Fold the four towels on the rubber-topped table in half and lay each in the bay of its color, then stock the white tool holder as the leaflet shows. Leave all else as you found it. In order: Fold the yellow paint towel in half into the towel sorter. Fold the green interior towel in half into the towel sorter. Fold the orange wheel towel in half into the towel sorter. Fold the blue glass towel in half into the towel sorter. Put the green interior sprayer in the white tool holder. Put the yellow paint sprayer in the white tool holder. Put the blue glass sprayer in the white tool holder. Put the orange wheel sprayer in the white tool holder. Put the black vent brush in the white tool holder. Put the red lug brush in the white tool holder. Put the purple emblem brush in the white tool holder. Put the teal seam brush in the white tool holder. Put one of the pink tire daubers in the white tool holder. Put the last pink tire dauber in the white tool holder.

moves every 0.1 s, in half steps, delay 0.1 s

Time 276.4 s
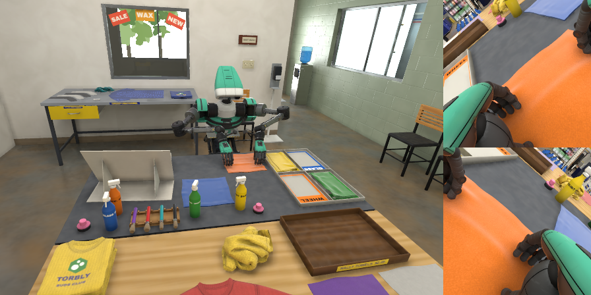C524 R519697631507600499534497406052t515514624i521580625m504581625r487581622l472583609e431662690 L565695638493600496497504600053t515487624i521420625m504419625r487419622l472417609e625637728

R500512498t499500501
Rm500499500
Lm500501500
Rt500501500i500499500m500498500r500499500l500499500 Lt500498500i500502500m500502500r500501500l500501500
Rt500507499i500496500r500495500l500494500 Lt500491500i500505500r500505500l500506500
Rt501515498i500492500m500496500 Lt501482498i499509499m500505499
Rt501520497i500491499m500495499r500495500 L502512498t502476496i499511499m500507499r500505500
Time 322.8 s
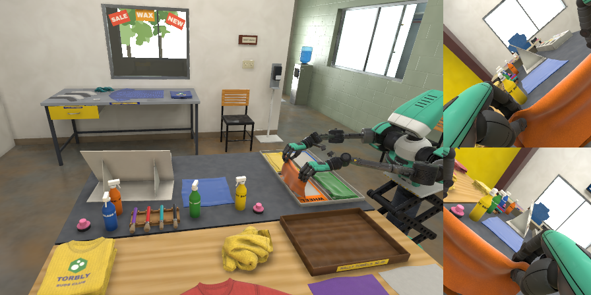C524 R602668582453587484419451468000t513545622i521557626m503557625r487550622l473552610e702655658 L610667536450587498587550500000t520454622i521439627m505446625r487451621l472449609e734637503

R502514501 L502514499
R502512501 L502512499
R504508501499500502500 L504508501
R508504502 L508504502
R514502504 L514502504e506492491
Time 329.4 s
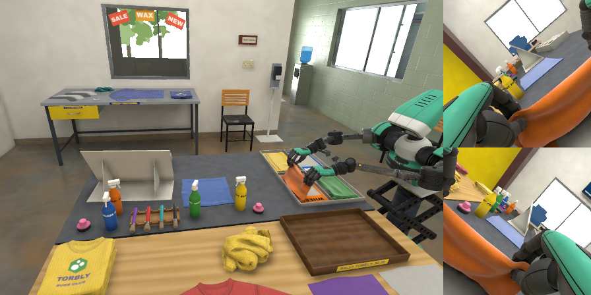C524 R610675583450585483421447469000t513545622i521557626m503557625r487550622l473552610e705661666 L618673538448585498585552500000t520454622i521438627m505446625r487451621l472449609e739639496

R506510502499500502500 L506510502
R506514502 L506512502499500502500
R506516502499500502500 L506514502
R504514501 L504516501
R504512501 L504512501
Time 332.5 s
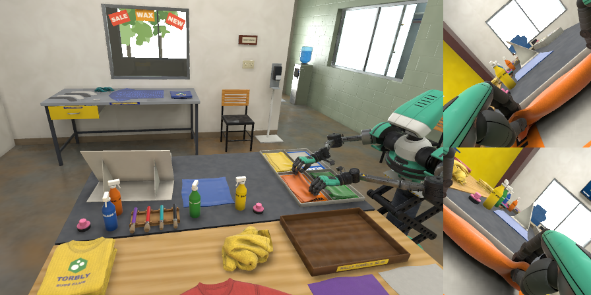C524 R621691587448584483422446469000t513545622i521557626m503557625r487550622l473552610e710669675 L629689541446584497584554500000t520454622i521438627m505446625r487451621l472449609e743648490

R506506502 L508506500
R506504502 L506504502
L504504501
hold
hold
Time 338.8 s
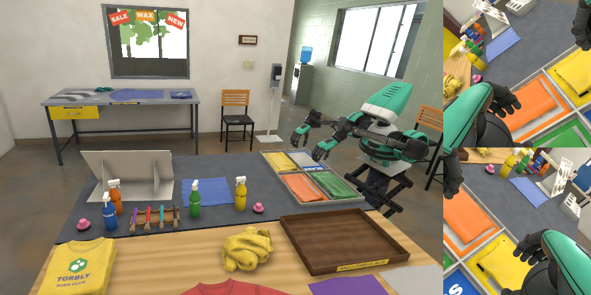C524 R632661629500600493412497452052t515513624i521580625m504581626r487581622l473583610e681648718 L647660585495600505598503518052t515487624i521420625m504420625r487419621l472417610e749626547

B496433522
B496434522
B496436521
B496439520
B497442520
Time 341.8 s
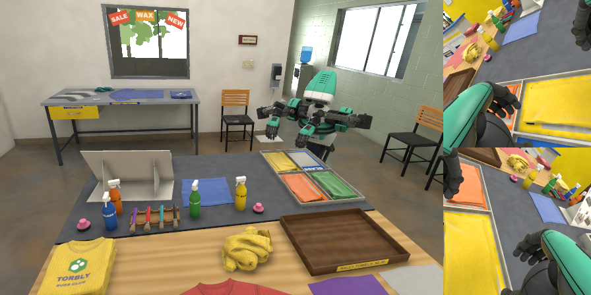C524 R597661660504600494453497412052t515513624i521580625m504581626r487581622l473583610e589648760 L634660632493600502572503569052t515487624i521420625m504420625r487419621l472417610e739626656

B515430563
B514432561
B513434559
B512438556
B512442553
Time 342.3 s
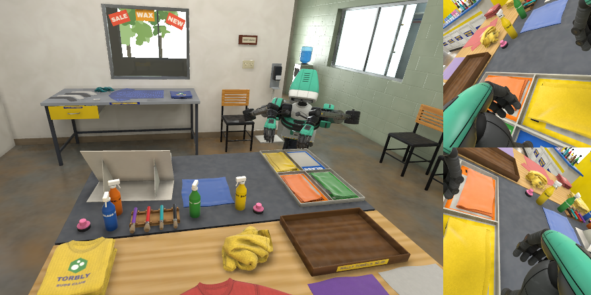C524 R591661649505600495475497403052t515513624i521580625m504581626r487581622l473583610e561648745 L633660630493600500554503584052t515487624i521420625m504420625r487419621l472417610e731626678

B510446548
B509451543
B508458538
B507464533
B505471526
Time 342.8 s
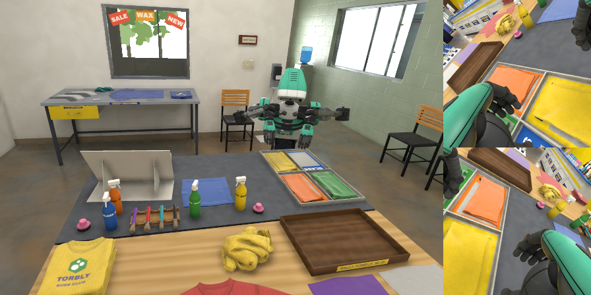C524 R588661640506600496492497400052t515513624i521580625m504581626r487581622l473583610e542648729 L633660629493600499538503592052t515487624i521420625m504420625r487419621l472417610e721626693

B503478519
B502486513
B501493506
B501496502
B502494502
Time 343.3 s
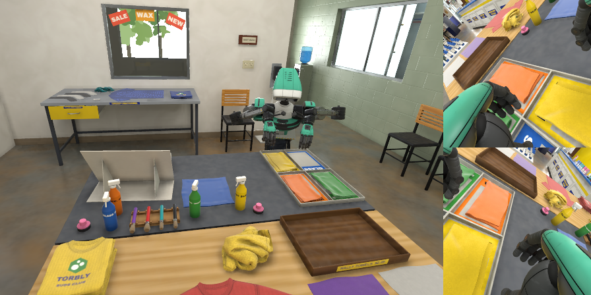C524 R588661637506600497498497400052t515513624i521580625m504581626r487581622l473583610e536648723 L634660629493600499532503595052t515487624i521420625m504420625r487419621l472417610e717626698

B505488503
B507481504
B509475507
B511470508
B513465510
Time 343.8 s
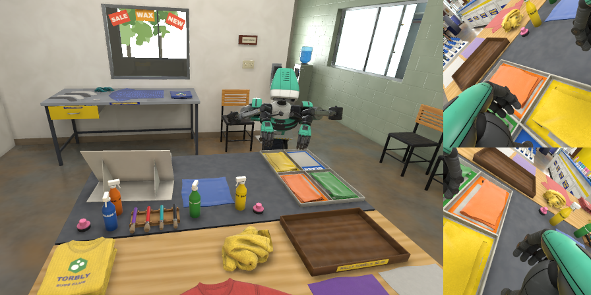C524 R582661634506600497500497400052t515513624i521580625m504581626r487581622l473583610e528648719 L628660627493600499531503595052t515487624i521420625m504420625r487419621l472417610e710626698

B515460511
B516455513
B518451514
B520446515
B522443516
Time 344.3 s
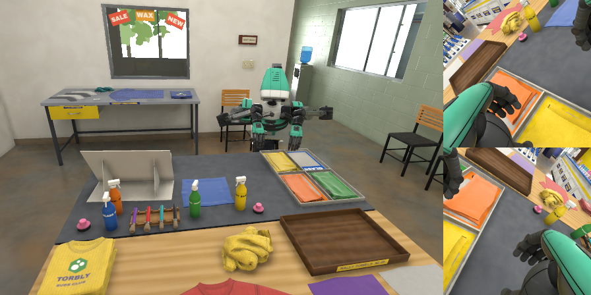C524 R566661627506600497504497400052t515513624i521580625m504581626r487581622l473583610e508648709 L612660621493600498526503596052t515487624i521420625m504420625r487419621l472417610e691626696

B523440517
B524437517
B524434518
B525433519
B526432519
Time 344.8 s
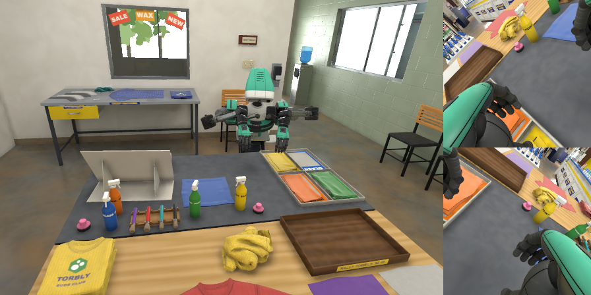C524 R542661614506600497511497401052t515513624i521580625m504581626r487581622l473583610e480648693 L589660612493600498520503598052t515487624i521420625m504420625r487419621l472417610e663626691

B526431519
B526431519
B526432519
B525432519
B525433518
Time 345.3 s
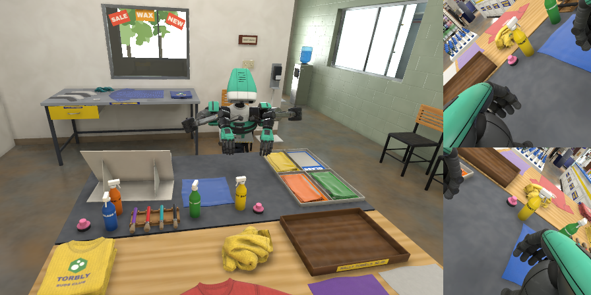C524 R517661598506600498518497402052t515513624i521580625m504581626r487581622l473583610e449648672 L563660599494600497513503599052t515487624i521420625m504420625r487419621l472417610e631626684

B524436518
B523438517
B522441516
B521444516
B519448515
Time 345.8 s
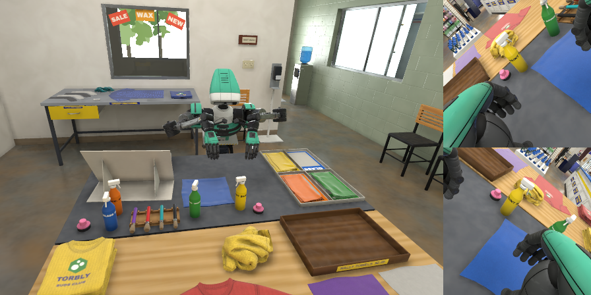C524 R494661582507600498524497403052t515513624i521580625m504581626r487581622l473583610e421648652 L541660586494600497507503600052t515487624i521420625m504420625r487419621l472417610e603626675

B518452513
B516456512
B514461511
B513467509
B511472508
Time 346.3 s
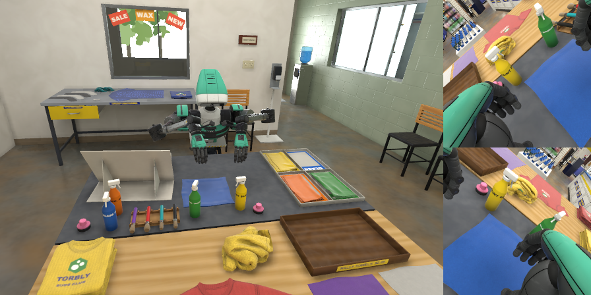C524 R478661569507600499529497404052t515513624i521580625m504581626r487581622l473583610e402648635 L525660575494600497502503600052t515487624i521420625m504420625r487419621l472417610e582626667

B508477507
B506483505
B504489502
hold
hold
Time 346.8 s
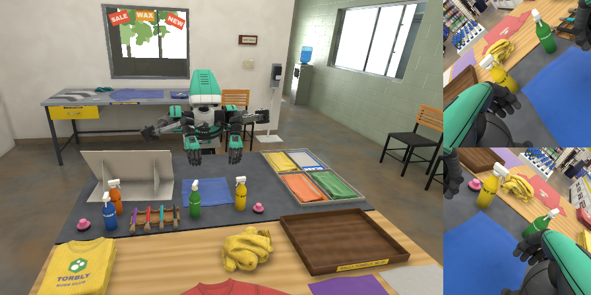C524 R471661563507600499531497405052t515513624i521580625m504581626r487581622l473583610e394648627 L518660570494600497499503600052t515487624i521420625m504420625r487419621l472417610e573626664

hold
hold
hold
R496510491 L495510493
R496520483500502500500 L493522484500500502500
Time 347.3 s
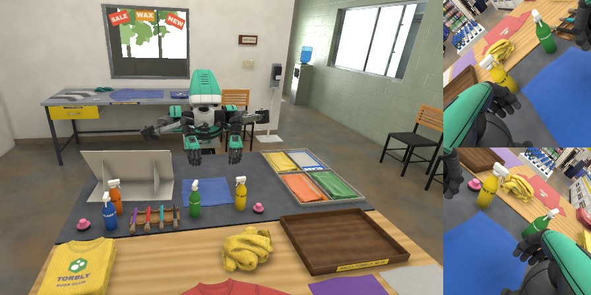C524 R472661563507600499531497405052t515513624i521580625m504581626r487581622l473583610e394648627 L518660570494600497499503600052t515487624i521420625m504420625r487419621l472417610e573626663

R492536472500504502500 L490538471499502504500
R490548463500506502500 L488548462
R487558458500506502500 L483558457499502504500
R486560456500506502500 L483560457499502504500
R486558462 L486556464500502502500
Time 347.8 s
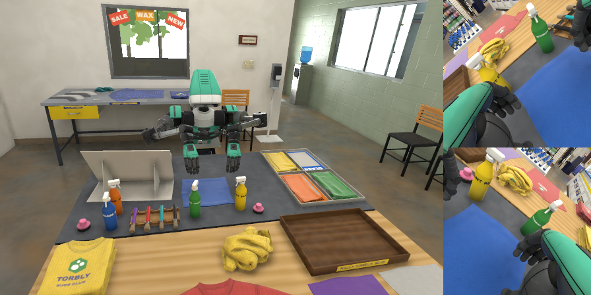C524 R469672555505600498528497404052t515513624i521580625m504581626r487581622l473583610e395652627 L514671562491600497501503600052t515487624i521420625m504420625r487419621l472417610e569631658

R488550471498502502500 L488550471500502502500e476518480
R490542479 L488542479
R493536484 L491536484
R492536488 L494532488
R494532490 L494530490
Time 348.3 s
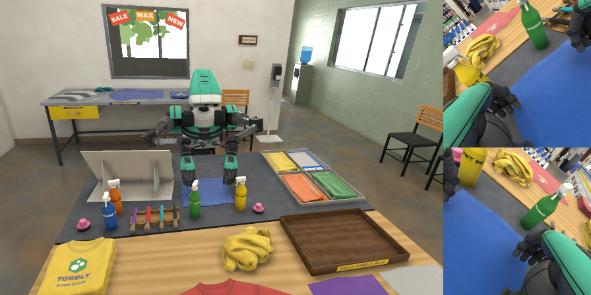C524 R466685548504600498526497403052t515513624i521580625m504581626r487581622l473583610e396657628 L511684555490599497502503600052t515487624i521420625m504420625r487419621l472417610e562637653

R494528492 L496528491
R495524493 L495524493
R495518495 L495518495
R498512498 L497512497
hold
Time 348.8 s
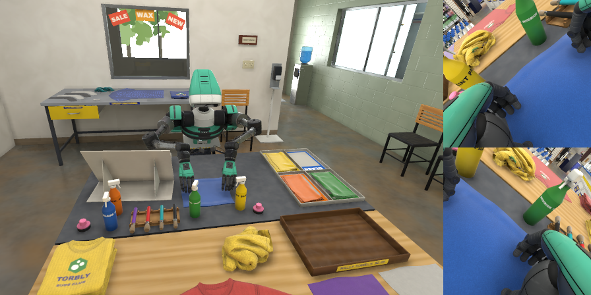C524 R464693545504600498526497403052t515513624i521580625m504581626r487581622l473583610e395660628 L509691552490599497502503600052t515487624i521420625m504420625r487419621l472417610e560641651

R500500500 L500500500
hold
hold
R500502500 L500502500
R500506500e496496499 L500506500
R500508502 L500508502
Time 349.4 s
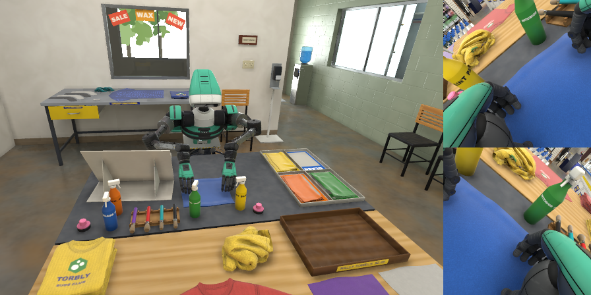C524 R464694545504600498526497403052t515513624i521580625m504581626r487581622l473583610e395661629 L509692552490599497502503600052t515487624i521420625m504420625r487419621l472417610e560641651

R500508502 L502510502
R500506500 L502508500
R500508500 L500508500
R500508500 L500508500
R500508500 L500508500
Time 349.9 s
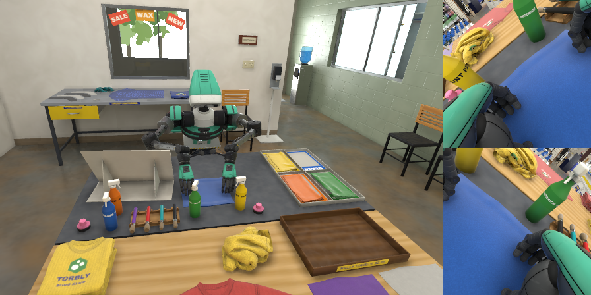C524 R464696545504600497526497403052t515513624i521580625m504581626r487581622l473583610e395661629 L509694552490599497502503600052t515487624i521420625m504420625r487419621l472417610e560643651

R500510500 L500510502
R500512500 L500512502
L500512500t501500500
hold
hold
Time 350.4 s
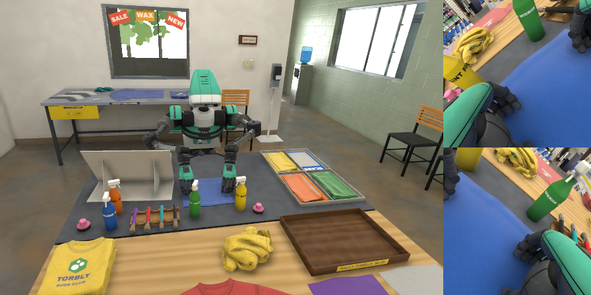C524 R464697545504600498526497403051t515514624i521580625m504581626r487581622l473583610e395661629 L509695552490599497502503600052t515486624i521420625m504419625r487419621l472417610e560643651

Rt500503500i500498500m500499500r500495500l500496500 Lt501496500i500502500r500505500l500504500
Rt501510499i499495500m500497499r500494500l500494500 Lt501489499i500506500m500503500r500506500l500506500
Rt501516498i499492499m500495499 Lt501482497i499509499m500505499
Rt501516498i500493499r500497500l500497500 Lt502481497i499509499m500506499r500503500l500503500
Rt502517497i500493499m500495499r500497500l500497500 Lt502480497i500508499m500508499r500503500l500503500
Rt501512499i500497500m500496500r500497500l500497500 Lt501491499i500504500m500508500r500504500l500504500
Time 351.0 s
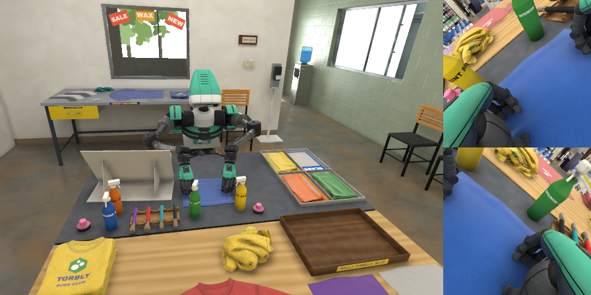C524 R464697546504600498526497403040t515519624i521572624m504577625r487575622l473577610e395661629 L509695553490599497502504600032t516472622i520429624m504421625r487425621l472423610e560643651

Rt501508499i500500501r500497500l500497500 Lt500499501r500505500l500505500
Rt500504500r500497500l500497500 Lt499503502m501507500r500505500l500505500
Rt500503500r500497500l500497500 Lt499505502i500499501r500504500
Rt500502500 Li500498501r500502500
Rt500499500i500502500m501500500r500502500l500502500 Lt498508501i500496501m500504500r500497500l500497500
Rt500496500i500504500m500501500r500506500l500506500 Lt498512501i500494500m500501500r500493500l500493500
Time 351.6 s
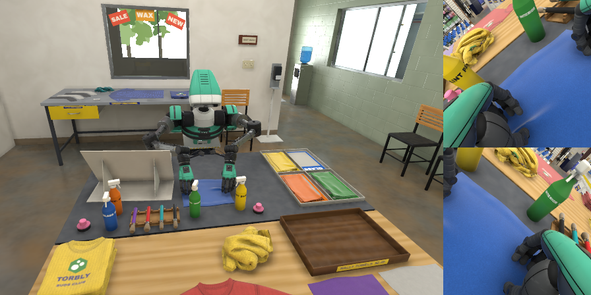C524 R464697545504600498526497403035t515523624i521571625m504574625r487569622l473571610e395661629 L509695552490599496502504600026t517469623i521431625m504424625r487432621l472430610e560643651

Rt500495500i500505500m500502500r500507500l500507500 Lt498512501i500494500r500492500l500492500
Rt500495501 Lt498512501i501495500
Rm500502501 Lt498512501
Rt500494502i500502501 Lt498512501i500499500
Ri500501501 Lt498512501
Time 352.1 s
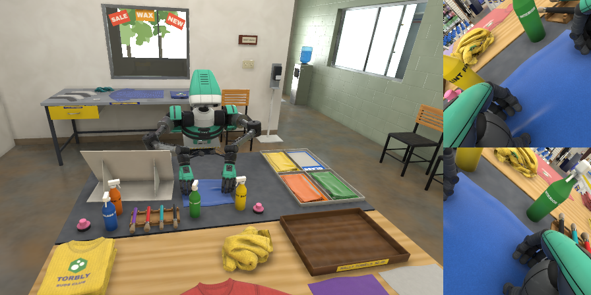C524 R464697545504600498526497403039t515521624i521576625m504575625r487577622l472579610e395661629 L509695552490599496502504600038t516476623i521424625m504423625r487424621l472422610e560643651

Rt500497501i500498500m500499500r500498500l500498500 Li500502500m500503500r500501500l500501500
Rt499496500 Lt499506501i500501500m500501500r500502500
Lt500496500i500503500m500502500r500505500l500505500
Rm500499500 Lt500490499i500505499m500503499
Rt500501500i500498500r500496500l500497500 Lt501482496i500509498m500506498
Rt501510498i500493499m500497499r500495500l500495500 Lt502477494i500511498m500509498r500502500l501502500
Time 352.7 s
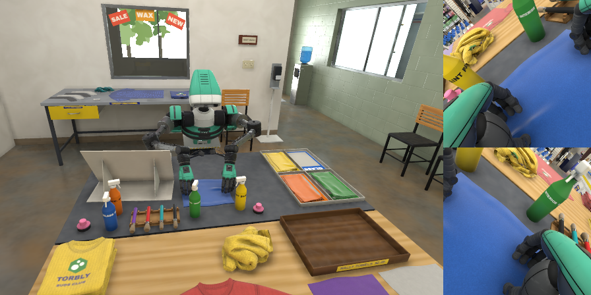C524 R464697545504600497526496403038t515521624i521575625m504575625r487575622l472577610e395661629 L509695552490599496502504600035t515476624i521429625m504423625r487428621l472426610e560643651

Rt502519496i500489498m500494499r500495500 Lt501482495i500507499r500503500l501503500
Rt502520496i500490498m500494499l500497500 Lt500497500i500502501r500504500l500504500
Rt501515497m500495499r500497500l500497500 Lt499506503i500499501m500507500r500504500l500504500
Rt500504500i500498500r500496500l500496500 Lt499508503i500498501r500504500l500504500
Rt499496502m500497500r500496500l500495500 Lt499507502r500504500
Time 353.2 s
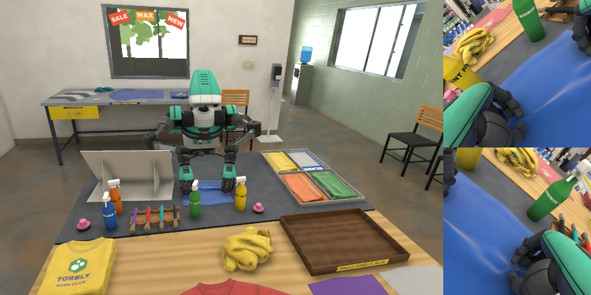C524 R464697545504600497526496403014t517538621i521564624m504570624r487568622l472570610e395662629 L509695552490599496502504600015t516461621i521437624m504427625r487433621l472431610e560643651

Rt499495502i500500501 Lt499506502i500498501l500502500
Rt499493502i500502501m500498501r501500500l500500499 Lt500506502i500497501m500505500r501500500l500499500
Rt498489502i500505501m500500501r500504500l500505500 Lt500509502i500495501m500503500r500495500l500495500
Rt498487502i500507501m500502500r500506500l500507500 Lt500511502i500494501m500502500r500493500l500493500
Rt499487502i500506501r500505500 Lt499511501i500495500
